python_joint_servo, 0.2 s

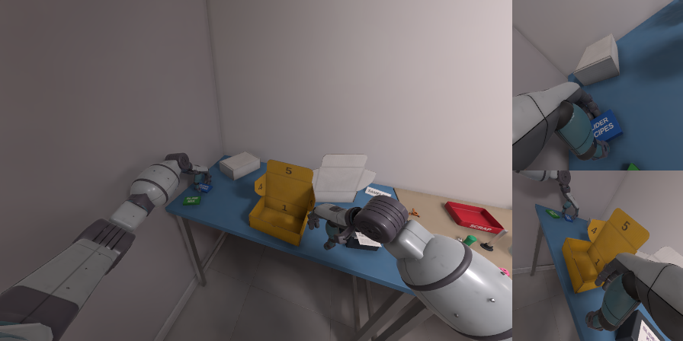R joints 47 43 -42 125 43 -76 25, 589 -92 1019, 6 3 -100, 84 55 7, 61, tips 22 17 153, 30 99 155, 6 99 155. L joints 57 38 -23 55 53 -59 -16, 867 537 901, 0 0 -100, -99 13 0, 56, tips 21 -17 153, 30 -93 155, 6 -94 155. Torso joints 547. Base. Head 15 33. Camera 143 23 1547, 81 22 -54, 26 -97 0
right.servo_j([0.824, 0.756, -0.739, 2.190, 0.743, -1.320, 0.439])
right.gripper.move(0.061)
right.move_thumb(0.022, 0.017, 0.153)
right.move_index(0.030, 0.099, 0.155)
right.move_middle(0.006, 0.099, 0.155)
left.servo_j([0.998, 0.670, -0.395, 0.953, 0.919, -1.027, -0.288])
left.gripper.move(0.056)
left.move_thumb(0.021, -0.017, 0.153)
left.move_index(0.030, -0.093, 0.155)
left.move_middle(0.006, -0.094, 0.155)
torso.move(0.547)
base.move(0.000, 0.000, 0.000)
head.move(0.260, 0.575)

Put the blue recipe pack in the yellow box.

right.move_thumb(0.022, 0.018, 0.153)
left.gripper.move(0.039)
left.move_thumb(0.022, -0.028, 0.152)
left.move_index(0.030, -0.090, 0.154)
left.move_middle(0.006, -0.093, 0.154)
